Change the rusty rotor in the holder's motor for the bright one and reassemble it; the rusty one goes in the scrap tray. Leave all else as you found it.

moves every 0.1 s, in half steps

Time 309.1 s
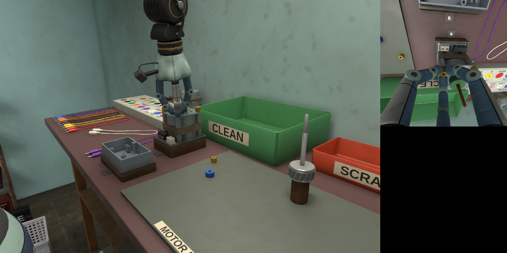C518 R491544421503598517473484595009t500489647i510507646m487506647e451423360

R503500499497382481500t500510495i490492493m514493492
R502500501497382481500i490492494
R502500501498384480500m514493492
R502500501498384480500
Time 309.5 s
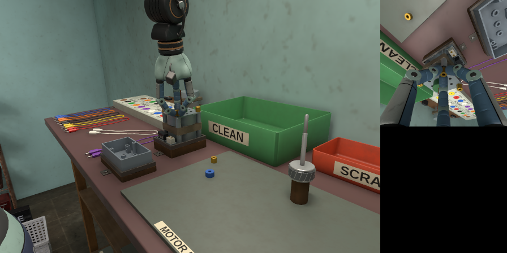C518 R492544421503598518409495540009t500489647i510507646m488507647e451423360

R502500501495384481500
R502500501496382479500
R501500503497388481500
R499500502497414486500
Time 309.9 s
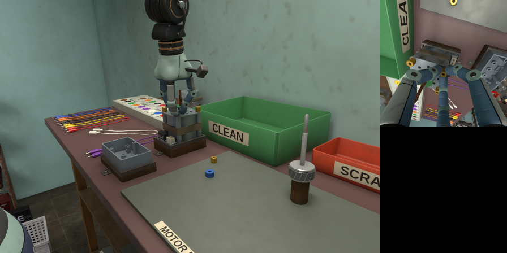C518 R492544421503599517409509459008t500489647i510507646m488507647e451424360

R500500500498440490500
R500498500500470496500
R502496501t500508496i492493495m511494494
Rt500507497i494494496m509495495
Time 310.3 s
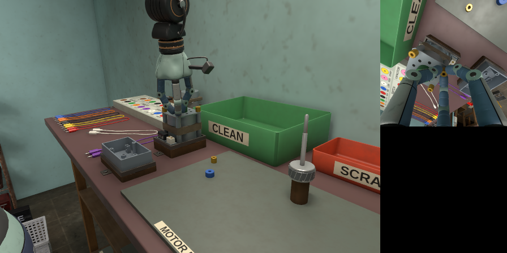C518 R492543422502599517419512442009t500489647i511506646m489507646e451423360

hold
R500500500i493495496
Ri492495496
R500498500
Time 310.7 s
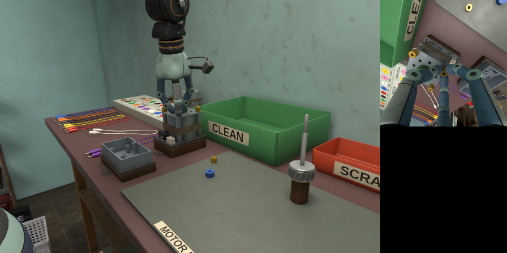C518 R492543422502599517419512443009t500489647i512506646m489507646e451423360

R500484500
R501472498500506500500
R502480481498536505500
R503500464497570512500i491496495m507494496
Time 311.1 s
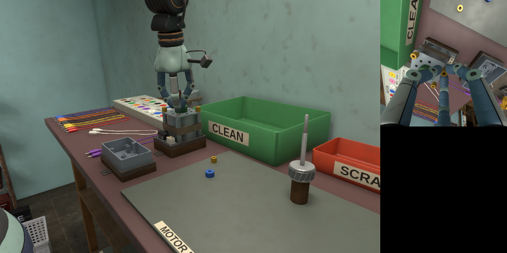C518 R492539419503599516410509458009t500488647i512506646m489507646e449422358

R505516454496594514500
R505526450495606515500t500509496i489495494m509493495
R505530448494606515500t500510495i489494494m511493494
R505530448493608512500i488493493m512492493
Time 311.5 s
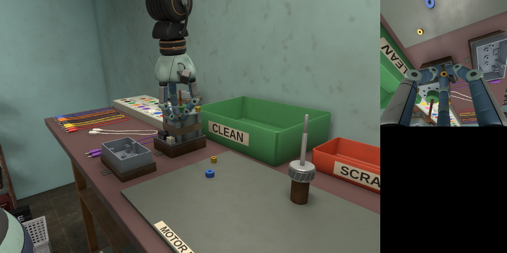C518 R493545408502599511406498533009t500489647i511506646m489507646e451421356

R505530448493610510500
R503530447493612510500
R506530446492610508500
R505530448493608506500
